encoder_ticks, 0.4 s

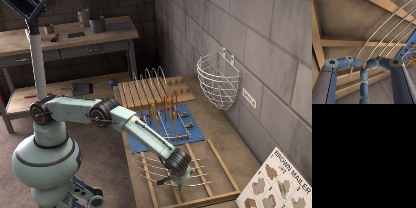R joints 44 65 44 32 82 -126, 508 -367 872, 15 47 -87, 27 83 50, 16, tips 0 -16 133, 14 8 133, -14 8 132. Torso joints 268. Base. Camera 272 -1316 1871, 14 84 -53, 98 -20 -7
2553,2786,2546,2415,2981,611,16,0,-16,133,14,8,133,-14,8,132,268,0,0,2048

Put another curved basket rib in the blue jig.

2555,2822,2509,2417,2982,608,15,0,-16,133,13,8,132,-14,8,132,268,0,0,2048
